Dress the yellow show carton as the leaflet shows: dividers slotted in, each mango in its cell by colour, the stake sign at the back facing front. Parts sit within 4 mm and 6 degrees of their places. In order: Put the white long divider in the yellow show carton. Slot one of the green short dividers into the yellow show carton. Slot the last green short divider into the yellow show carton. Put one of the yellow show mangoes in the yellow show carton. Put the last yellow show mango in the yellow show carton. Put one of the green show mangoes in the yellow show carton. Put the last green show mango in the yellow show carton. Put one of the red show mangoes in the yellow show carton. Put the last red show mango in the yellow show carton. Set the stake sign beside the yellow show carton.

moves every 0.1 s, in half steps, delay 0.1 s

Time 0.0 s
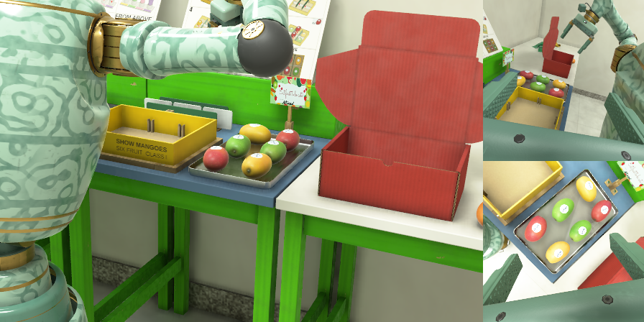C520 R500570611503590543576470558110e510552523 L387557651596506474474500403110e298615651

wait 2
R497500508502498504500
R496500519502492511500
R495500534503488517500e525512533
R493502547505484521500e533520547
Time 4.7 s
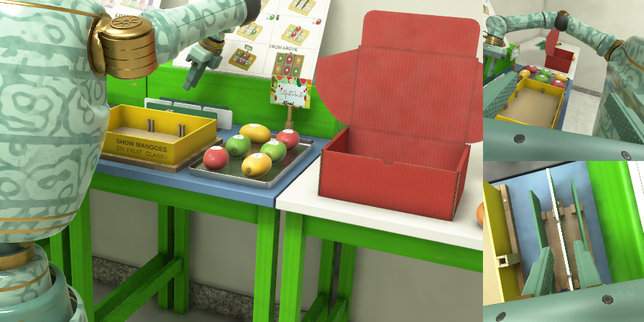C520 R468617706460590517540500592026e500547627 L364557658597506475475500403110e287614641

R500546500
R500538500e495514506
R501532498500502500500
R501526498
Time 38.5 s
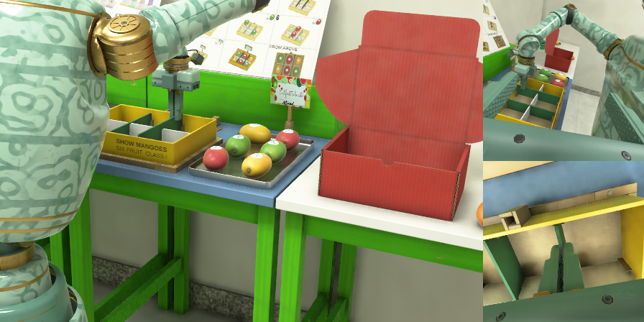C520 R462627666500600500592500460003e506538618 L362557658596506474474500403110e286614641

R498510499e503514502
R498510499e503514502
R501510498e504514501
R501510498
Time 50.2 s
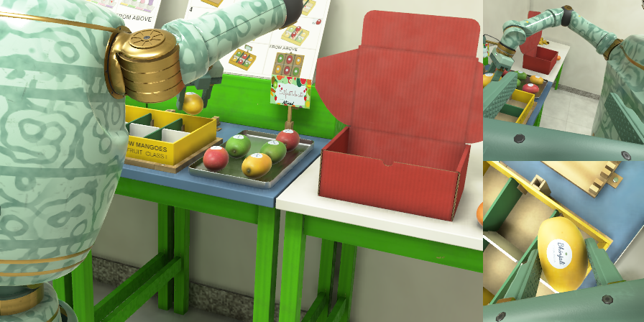C520 R470616659485591538593500538053e518541582 L379557619596506473473500404110e302614603

R417500485499536502500
R418500483500536500500
R419498486502536501500e429478540
R417500485502536501500
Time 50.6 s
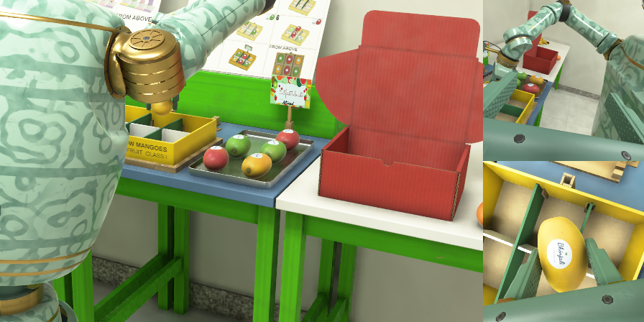C520 R452616656496591541599500511053e506536590 L379557619596506473473500404110e302614603

R418500483499534502500
R418500483499534502500
R420500484500536500500
R421500483500534500500
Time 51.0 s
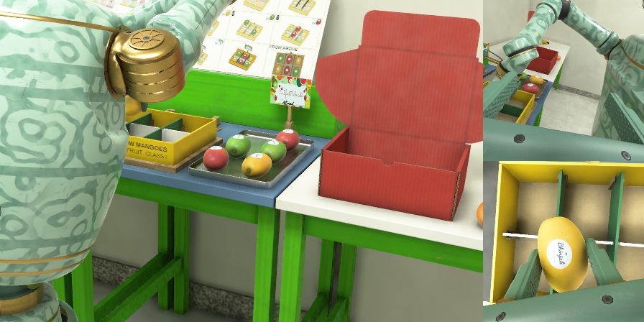C520 R435617653506591541599500484053e489533599 L379557619596506473473500404110e302614603

R430500484500530500500
R441500487500524500500
R458500490500518503500
R473498493500512503500
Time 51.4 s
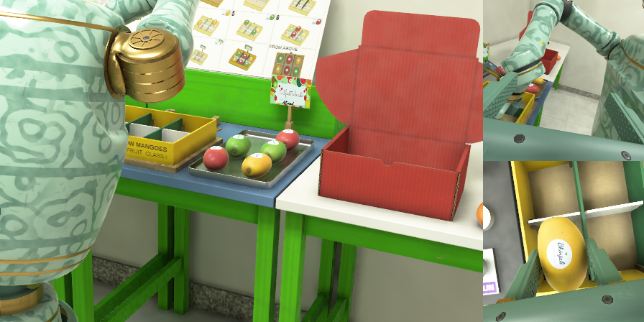C520 R420617651515591538593500464053e472534603 L379557619596506473473500404110e302614603

R488498496
hold
hold
hold
R502514501
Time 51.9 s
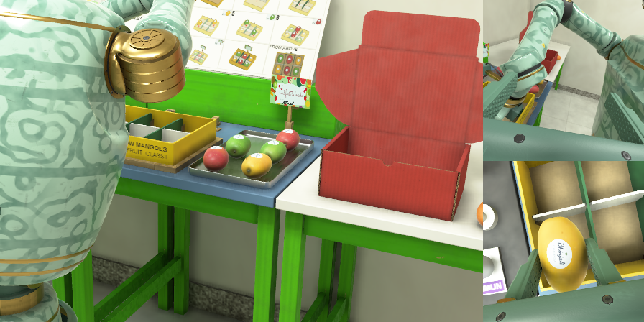C520 R418617650516591538592501460053e469535604 L379557619596506473473500404110e302614603

R502532504500500497500
R502550504
R502558504
R502552501
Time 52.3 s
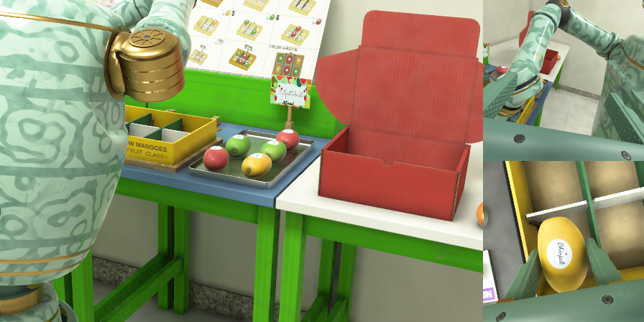C520 R418626651517591537592499460053e467539605 L379557619596506473473500404110e302614603

R500540500
R498526499
R501516498
R501508498500502500500
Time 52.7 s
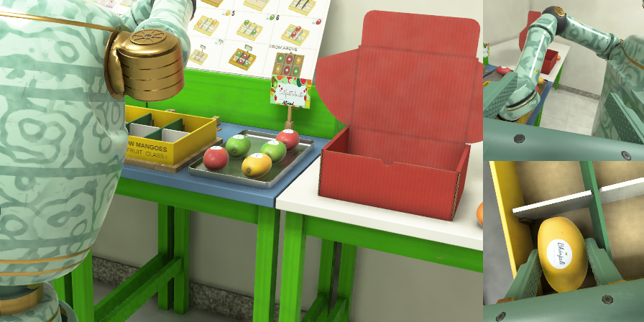C520 R418634651517591538592499460053e466546607 L379557619596506473473500404110e302614603

R501502498500502500510
R500498497500500500505
hold
hold
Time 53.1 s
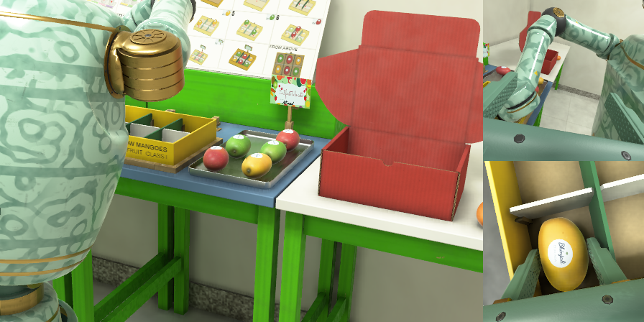C520 R418635651517591537592499460058e466547607 L379557619596506473473500404110e302614603

R500500500
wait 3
R500482500
R501462498
R502440497e508456489
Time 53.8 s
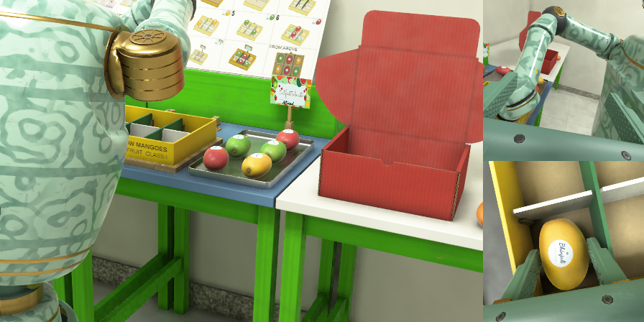C520 R418632651517591538592499460058e466546607 L379557620596506473473500404110e302614603

R506424495500500500503e513442482
R534432483
R568450470500502500500
R588476463
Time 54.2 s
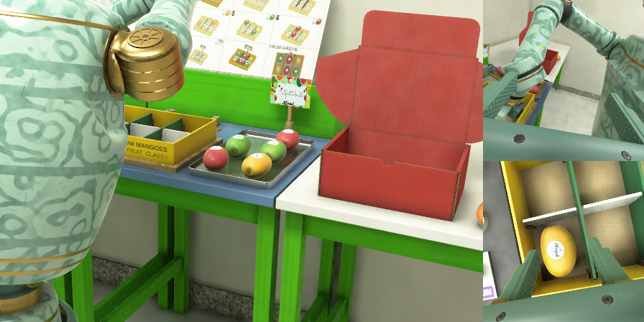C520 R424618649517591538592500460061e471535603 L378557619596506473473500404110e302614603

R596494459497504500504
R599500455
R602500455498504499503
R602500455
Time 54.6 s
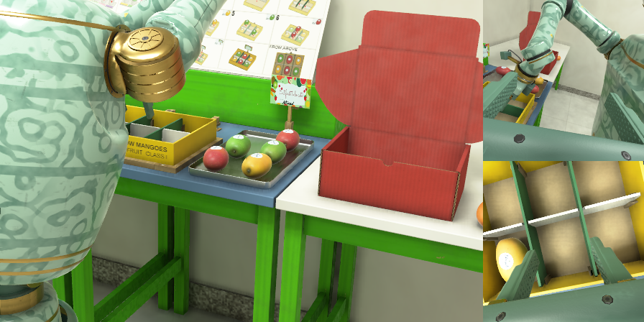C520 R445616639517591537591500458068e490529596 L379557619596506473473500404110e302614603

R602502455e584488442
R600500456497502500500e580488434
R602500455497504500505e581500428
R602500455498504499500e592524421
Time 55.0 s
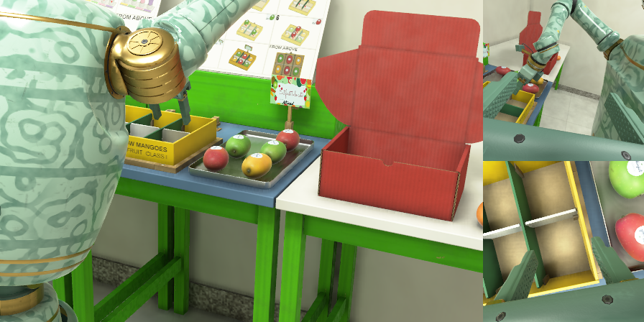C520 R466616630517592536590501456073e509527584 L379557620596506473473500404110e302614603

R602502455498504499500e596548411
R602502455498504499500e592562399
R603502453498504499505e579568390
R603502453498504499500e568574381
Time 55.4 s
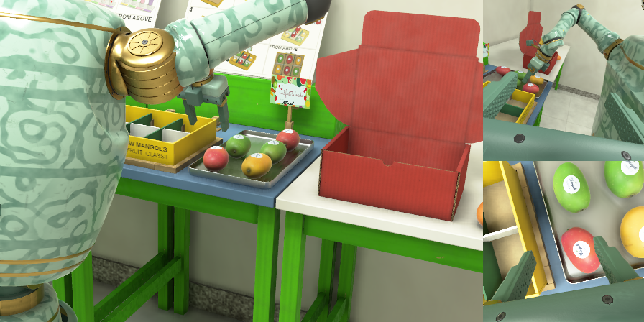C520 R488616620517592535589501455078e529536563 L379557620596506473473500404110e302614603

R602500455498504499500e549574380
R592502458e530560393
R576502466498502499500e514548412
R555500475498502499500e506532440
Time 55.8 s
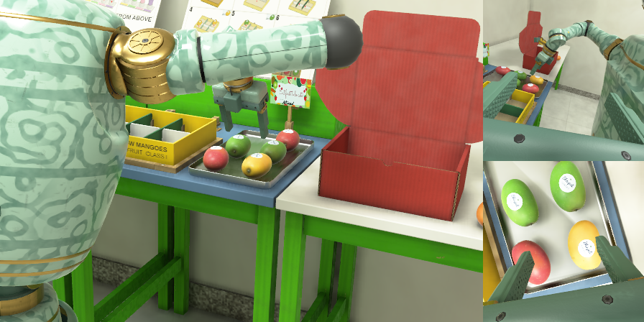C520 R508616611517593534588501453078e540551538 L379557619596506473473500404110e302614603

R536500481498502499503
R517500493
R506500499
hold
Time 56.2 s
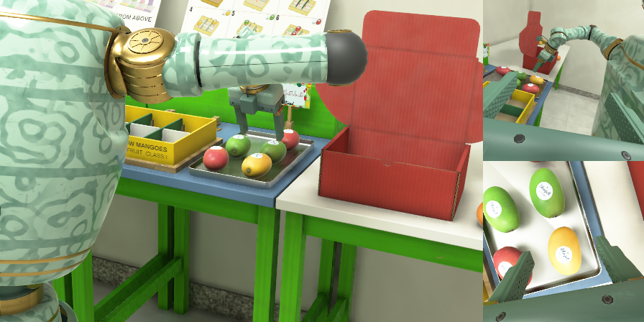C520 R514616608517593533588501452078e541556528 L379557619596506473473500404110e302614603

R500500497500500500503
R500500497500500500503
hold
hold
R500498500
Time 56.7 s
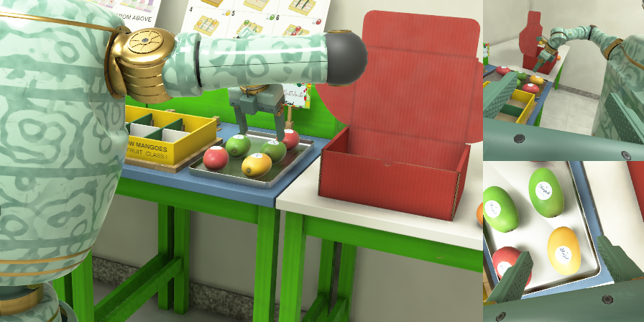C520 R514617608518593533588500452081e541556528 L379557619596506473473500404110e302614603

R500500500500502500496
R496510499
R491522499500502500496
R490534497500504500500
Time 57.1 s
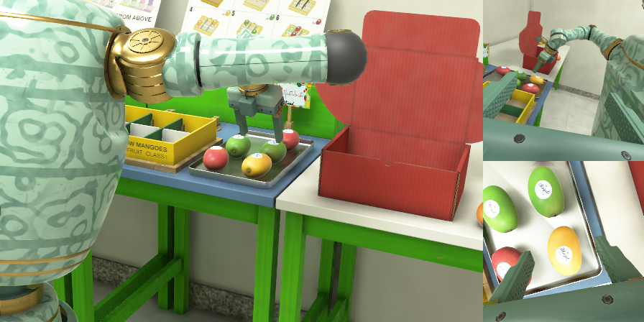C520 R514618608518593533587500451073e541556529 L379557619596506473473500404110e302614603

R490542497500504500500
R492542497
R497540498500502500500
R498540499
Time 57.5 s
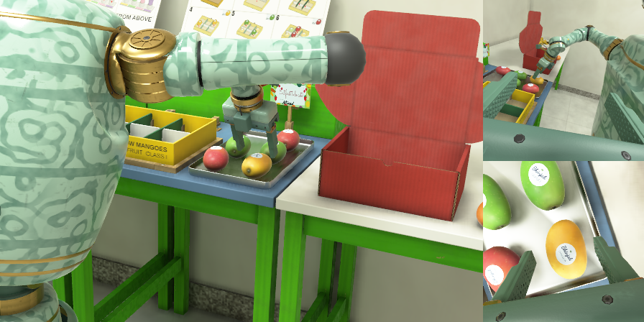C520 R512627607519593532586500450073e541557532 L379557619596506473473500404110e302614603

R500538500
R500530500
R500522500
hold
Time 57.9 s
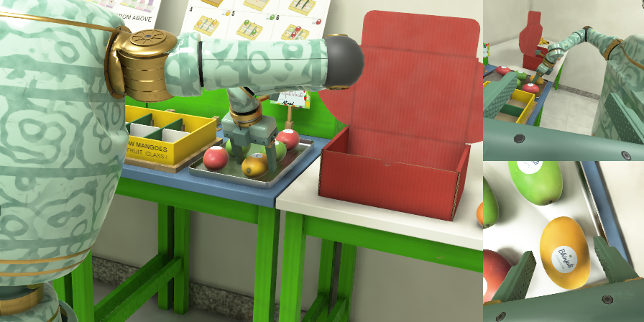C520 R512635607519593532586500449073e541559535 L379557619596506473473500404110e302614603

R498502499
hold
R501498498500500500476
R501498498
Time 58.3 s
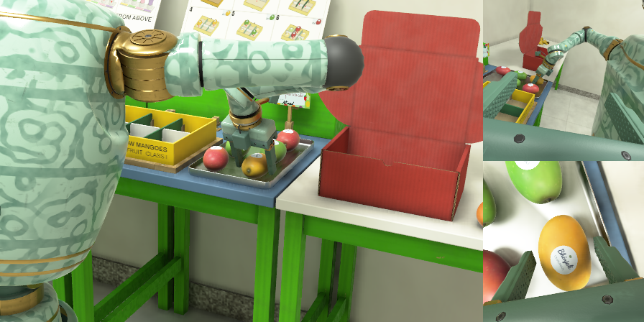C520 R512636607519593532586500449073e541559535 L379557619596506473473500404110e302614603

hold
hold
hold
hold
R500484500500500500495
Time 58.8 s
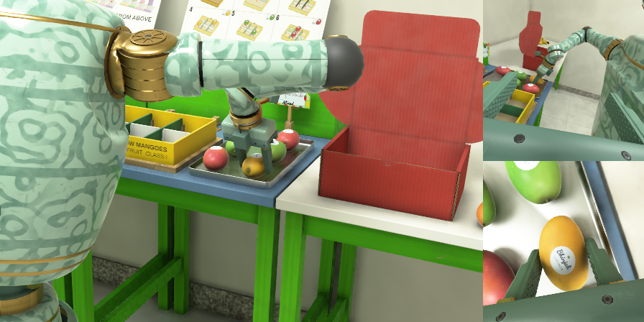C520 R512636607519593532586500449053e541559535 L379557619596506473473500404110e302614603

R500464500
R498440499
R493424503
R479422522500498500500
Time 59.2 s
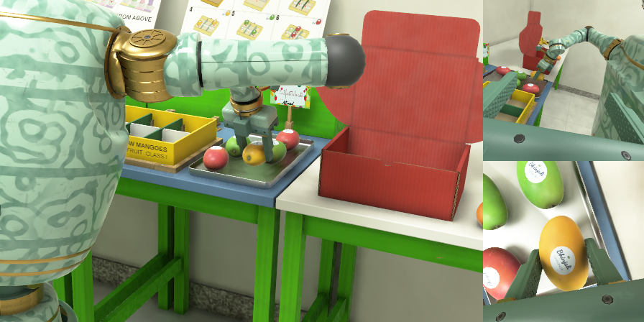C520 R512626607519593532586500449053e541558533 L379557619596506473473500404110e302614603

R463432545500496500500
R448458566500496500500
R438486579500494500500
R433498583501494498500
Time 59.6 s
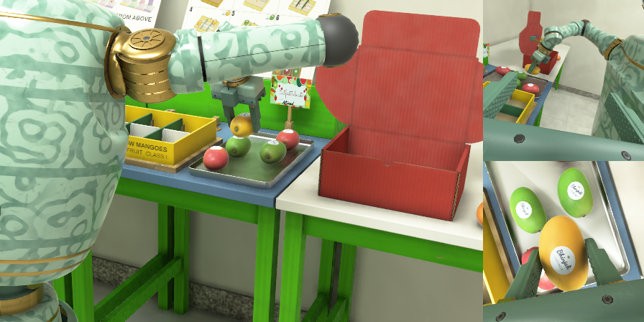C520 R503615619518593532587500451053e540551544 L379557619596506473473500404110e303614603

R432500581503494500500
R432502581502494501500
R433502583502494501500
R434500581502494501500
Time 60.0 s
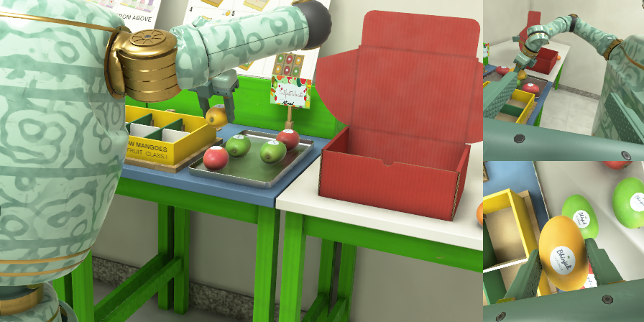C520 R489616637517593533589499455053e531548567 L379557619596506473473500404110e302614603

R436500579502494501500e439496577
R441500571502494501500
R452500559503494500500
R467500543
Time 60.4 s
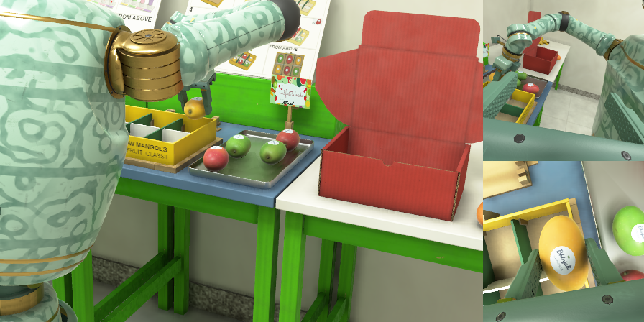C520 R475616653516593533591499459053e518548585 L379557619596506473473500404110e302614603

R480500525502498501500
R492498511
hold
hold
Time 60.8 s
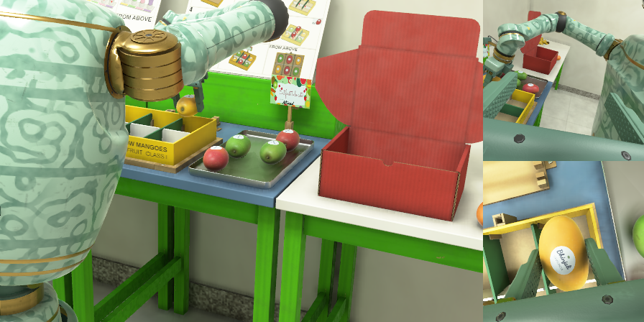C520 R472616659515593534592500460053e513549590 L379557619596506473473500404110e302614603

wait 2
R500510497
R500524497
R501540498
R501550498
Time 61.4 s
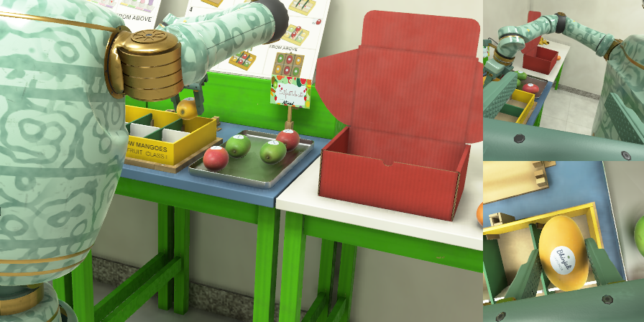C520 R472619658515593534592500460053e513550590 L379557619596506473473500404110e302614603

R501554498
R500550497
R498538499
R500526500
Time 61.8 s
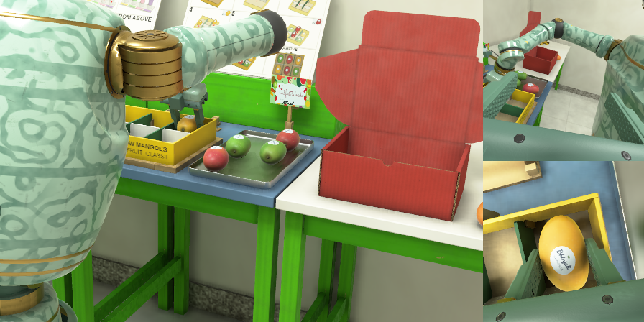C520 R472631658515593534592500460053e512557591 L379557619596506473473500404110e302614603

R500518500
R500514497
hold
R500502497500498500510
